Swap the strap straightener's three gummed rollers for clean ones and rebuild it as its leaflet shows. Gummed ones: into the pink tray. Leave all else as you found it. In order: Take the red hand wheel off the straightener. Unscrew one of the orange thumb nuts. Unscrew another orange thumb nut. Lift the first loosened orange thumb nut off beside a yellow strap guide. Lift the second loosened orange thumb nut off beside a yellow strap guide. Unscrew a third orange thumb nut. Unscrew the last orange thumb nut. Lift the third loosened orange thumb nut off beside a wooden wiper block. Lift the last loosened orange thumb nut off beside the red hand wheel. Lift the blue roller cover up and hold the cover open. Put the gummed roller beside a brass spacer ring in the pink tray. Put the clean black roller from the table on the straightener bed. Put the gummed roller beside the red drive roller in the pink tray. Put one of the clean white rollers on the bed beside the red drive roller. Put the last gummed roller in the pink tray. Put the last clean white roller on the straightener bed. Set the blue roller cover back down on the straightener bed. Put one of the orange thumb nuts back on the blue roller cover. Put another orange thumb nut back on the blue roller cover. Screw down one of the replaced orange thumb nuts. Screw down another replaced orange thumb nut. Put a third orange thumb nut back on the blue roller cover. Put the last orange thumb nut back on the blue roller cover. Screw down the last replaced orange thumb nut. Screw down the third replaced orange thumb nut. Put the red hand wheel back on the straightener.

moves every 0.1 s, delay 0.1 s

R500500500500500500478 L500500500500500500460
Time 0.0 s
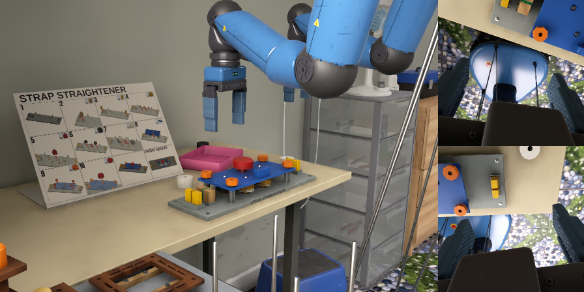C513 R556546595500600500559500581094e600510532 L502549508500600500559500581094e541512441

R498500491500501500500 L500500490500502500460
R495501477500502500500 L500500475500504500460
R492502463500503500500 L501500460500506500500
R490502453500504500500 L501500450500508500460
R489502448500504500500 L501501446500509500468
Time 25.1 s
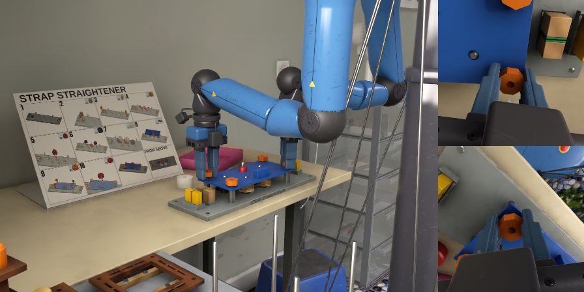C513 R546587562500600500517500401027e621537589 L491587537500600500421500438027e550540485

hold
hold
hold
R501500500 L500500500
R501500500500502500500 L500500500500502500500
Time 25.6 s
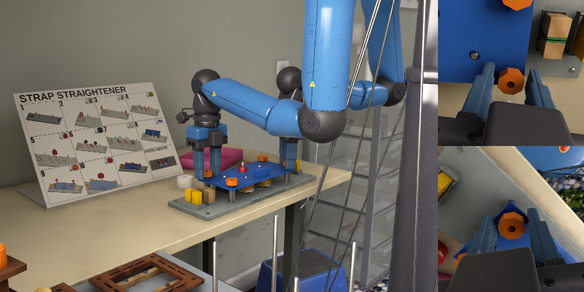C513 R546587562500600500517500401039e620537589 L491587537500600500421500438039e551540485

R500500500500520500500 L499500500500520500500
R500500500500542500500 L500500500500542500500
R500500500500553500500 L500500500500553500500
R500500500500555500500 L500500500500556500500
R500500500501556500500 L500499500500556500500
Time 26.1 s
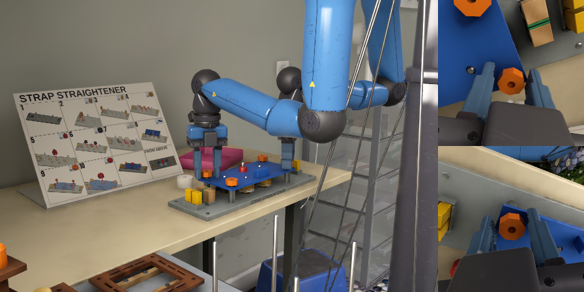C513 R546587562500600500465500406039e621537589 L491587537500600500401500486039e550540485

R500500500501557500500 L500499500500556500500
R500499500500556500500 L500500500500556500500
R500499500500556500500 L500500500500556500500
R500500500500557500500 L500500500500556500500
R500500500500556500500 L500500500500556500500
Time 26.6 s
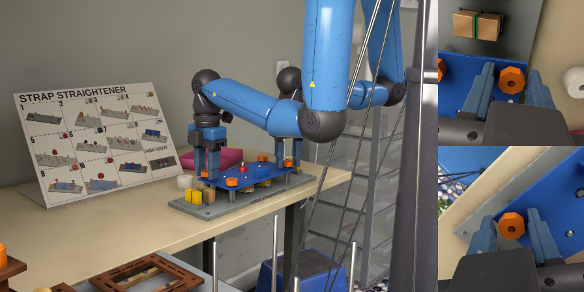C513 R546587562500600500401500486039e620537589 L491587537500600500440500580039e551540485

R500500500500556500500 L500500500500556500500
R500500500500556500500 L500499500500557500500
R500500500500556500500 L500499500500557500500
R500499500500556500500 L500500500500556500500
R500499500500556500500 L500500500500556500500
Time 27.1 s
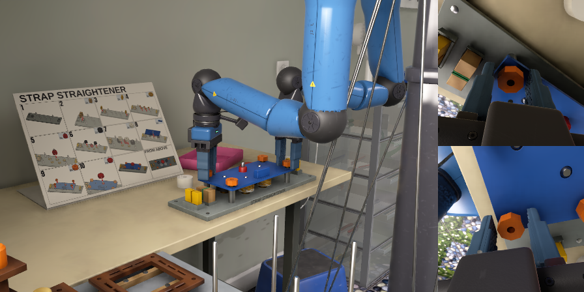C513 R546587562500600500440500580039e620537589 L491587537500600500542500591039e551540485

R500500500500556500500 L500500500499556500500
R500500500500556500500 L500500500499556500500
R500500500500556500500 L500500500500556500500
R500500500500556500500 L500499500500556500500
R500500499500556500500 L500499500500556500500
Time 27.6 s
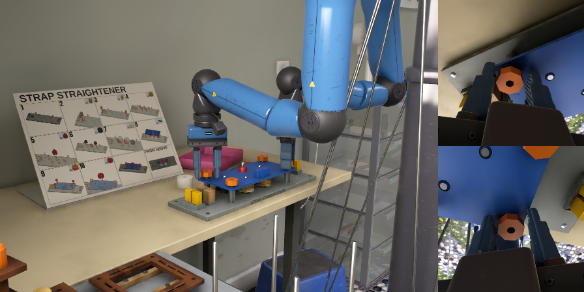C513 R546587562500600500541500591039e620537589 L491588537500600500600500506039e551540485

R500499499500556501500 L500500500500556500500
R501499500500555501500 L500500500500555500500
R501500501500537500500 L501500500500537500500
R500500500500515500500 L500500500500514500500
hold
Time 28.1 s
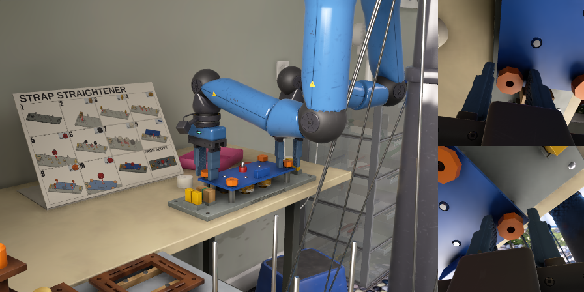C513 R546587562500600500598500519039e621537589 L491587537500600500563500422039e551540485

hold
R500500500500499500461 L500499500500500500461
hold
hold
hold
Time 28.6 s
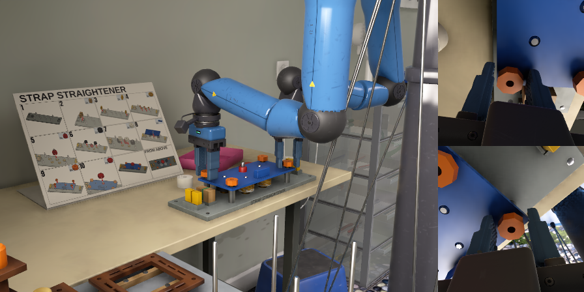C513 R546587562500600500599500517039e621537589 L491587537500600500561500421039e550540485

hold
L501500499
R500500500500499500500 L501500499500498500500
R500500500500481500500 L501500499500481500500
R500500500500458500500 L501500499500458500500
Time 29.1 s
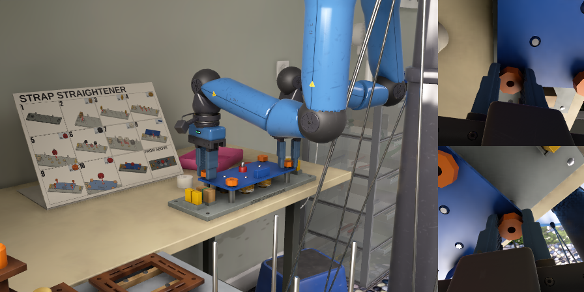C513 R546587562500600500598500517027e621537589 L491587537500600500562500422027e550540485

R500500500500447500500 L501500499500446500500
R500499500500444500500 L501500499500444500500
R500499500500444500500 L501500499500443500500
R500499500500444500500 L501500499500443500500
R500500500501444500500 L501500499500443500500
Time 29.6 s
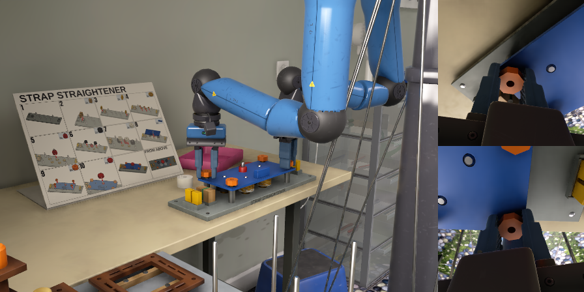C513 R546587562500600500544500590027e621537589 L491587537500600500600500504027e550540485

R500500500501444500500 L501500499500443500500
R500500500500444500500 L501500499500443500500
R500500500501443500500 L501500499500443500500
R500500500501443500500 L501500499500443500500
R500500500500444500500 L501500499500443500500
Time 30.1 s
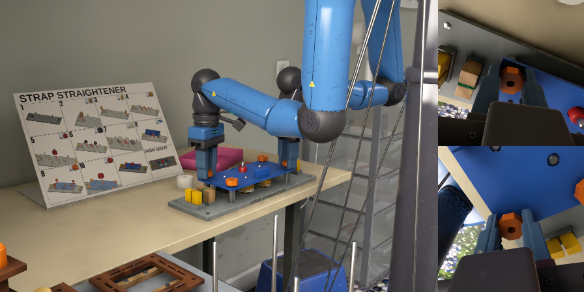C513 R546587562500600500442500581027e621537589 L491587537500600500544500590027e550540485

R500500500500444500500 L501500499500444500500
R500500500501444500500 L501500499500444500500
R500499500500444500500 L501500500500443500500
R500499500500443500500 L501500500500443500500
R500499500500444500500 L501500500500444500500
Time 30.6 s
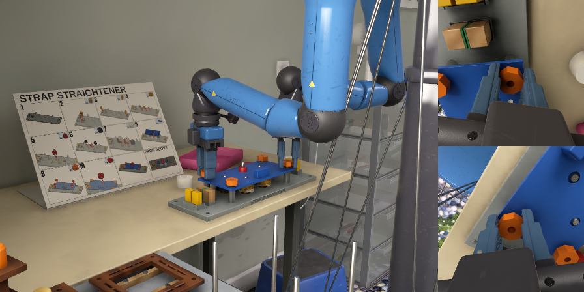C513 R546587562500600500401500488027e620537589 L491587537500600500443500582027e550540485

R500499500500444500500 L501500500500443500500
R500499500500444500500 L501500500500443500500
R500499500500444500500 L501500500500444500500
R500499500500444500500 L501500500500444500500
R500500500500445500500 L501500500500446500500
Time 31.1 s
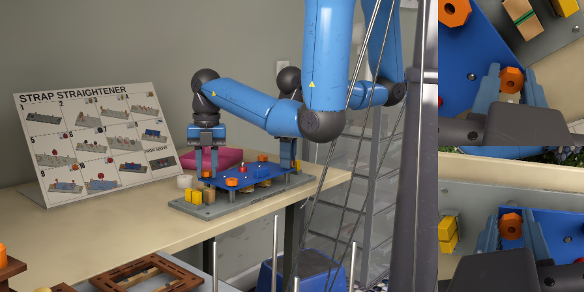C513 R546587562500600500463500407027e620537589 L491587537500600500401500488027e550540485

R500500500500463500500 L501500500500463500500
R500500500500485500500 L501500500500485500500
hold
hold
R500500500500501500512 L501500500500501500512
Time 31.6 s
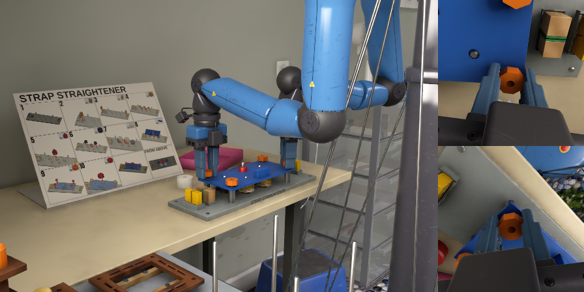C513 R546587562500600500517500401027e620537589 L491587537500600500422500438027e550540485

hold
hold
hold
R500500500500501500500 L500500500500502500500
R500499500500519500500 L500500500500520500500
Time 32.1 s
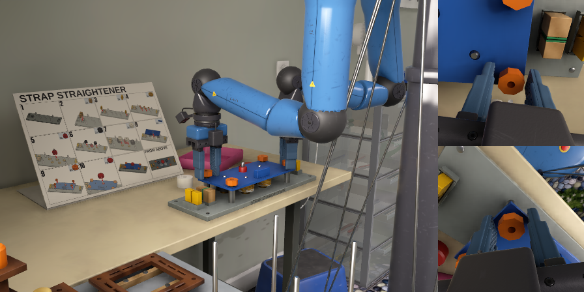C513 R546587562500600500516500401039e620537589 L491587537500600500421500439039e550540485

R500499500500542500500 L500500500500542500500
R500500500500553500500 L500500500500553500500
R500500500500556500500 L500499500500556500500
R501500500500556500500 L500499500500556500500
R501500500500556500500 L500500500500556500500
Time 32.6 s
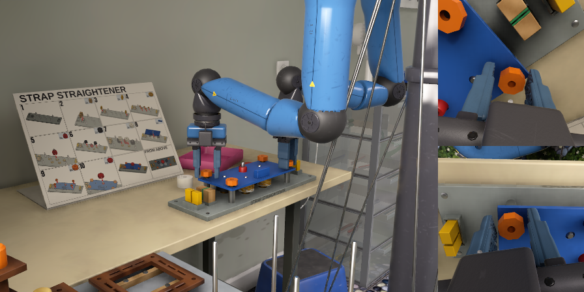C513 R546587562500600500437500422039e620537589 L491587537500600500402500519039e550540485

R500500500500556500500 L500500500500556500500
R500500500500556500500 L500500500500556500500
R500500500500556500500 L500500500500556500500
R500500500500556500500 L500500500500556500500
R500499500500556500500 L500500500500556500500
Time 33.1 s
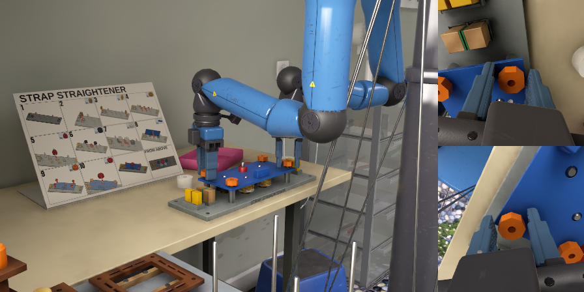C513 R546587562500600500402500518039e621537589 L491587537500600500469500595039e551540485

R500499500500556500500 L500499500500556500500
R500500500500557500500 L500499500500557500500
R500500500500557500500 L500500500500557500500
R500500500500556500500 L500500500499556500500
R500500500500556500500 L500500500499556500500
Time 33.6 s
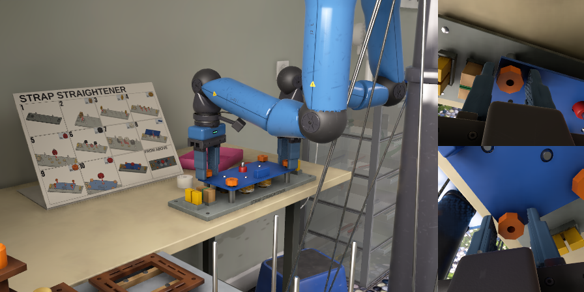C513 R546587562500600500469500595039e621537589 L491587537500600500569500573039e551540485

R500500500500556500500 L500500500500556500500
R500500500500556500500 L500500500500556500500
R500500500500556500500 L500500500500556500500
R500499500500556500500 L500499500500556500500
R500499500500556500500 L500499500500556500500
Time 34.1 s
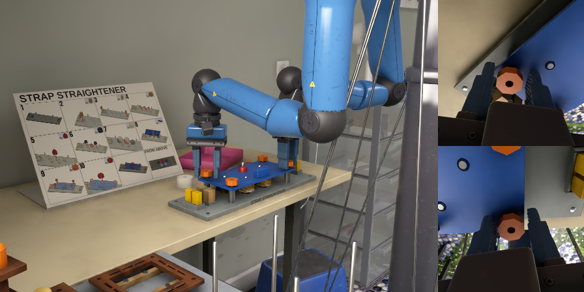C513 R546587562500600501568500573039e620537589 L491587537500600500597500475039e551540485

R500500500500555500500 L500500500500555500500
R500500500500537500500 L500500500500537500500
R500500500500514501500 L500500500500514500500
hold
hold
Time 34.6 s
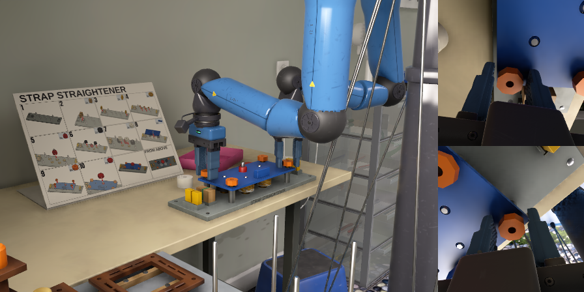C513 R546587562500600501599500516039e620537589 L491587537500600500561500421039e550540485

R500499500500500500461 L500500499500500500461
hold
R500500500 L500499500
hold
hold
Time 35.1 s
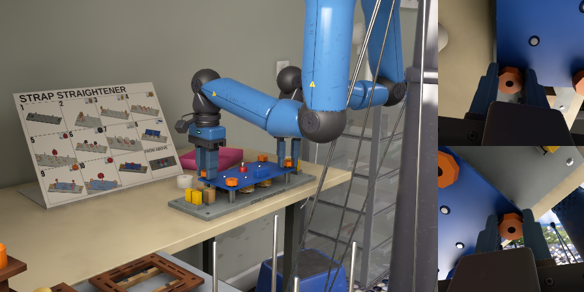C513 R546587562500600500599500516027e621537589 L491587537500600500561500421027e551540485

hold
R500500500500498500500 L501500499500498500500
R500500500500481500500 L501500499500483500500
R500500500500459500500 L501500499500464500500
R500500500500448500500 L501500499500453500500
